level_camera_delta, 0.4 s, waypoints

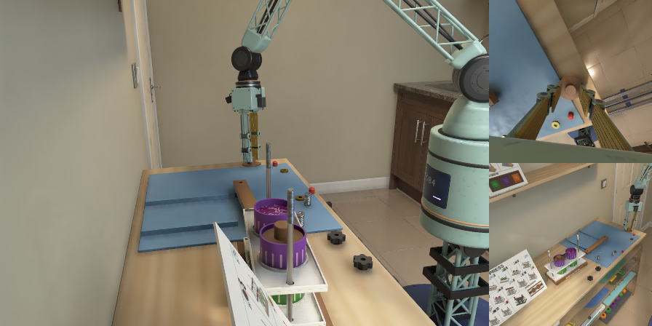R 12 441 1408, 2 99 -15, 44 13 89, 47. Camera 486, -1 32 95, 100 3 0

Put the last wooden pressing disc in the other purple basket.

R500500500500500500474
